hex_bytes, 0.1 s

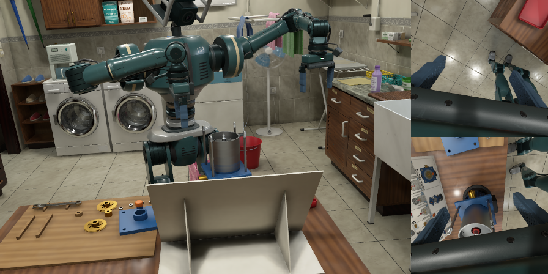R -96 322 1120, -1 100 0, -22 0 98, 110. L 395 296 1353, 0 100 0, -92 0 -39, 110. Base. Camera 1463, -2 33 95, 100 6 0

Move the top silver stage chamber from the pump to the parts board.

6E479C80A7FA7E27FF00E800800800800800800000800800800
